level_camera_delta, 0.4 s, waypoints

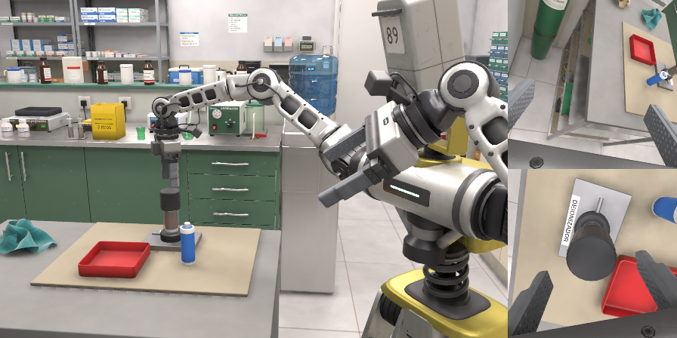R -241 391 1303, 0 100 1, 41 0 -91, 84. L 111 187 651, -73 60 32, 18 -28 94, 110. Base. Camera 603, 0 27 96, 100 0 0

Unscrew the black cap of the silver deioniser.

R500550500500524500501 L500500500 B500500500
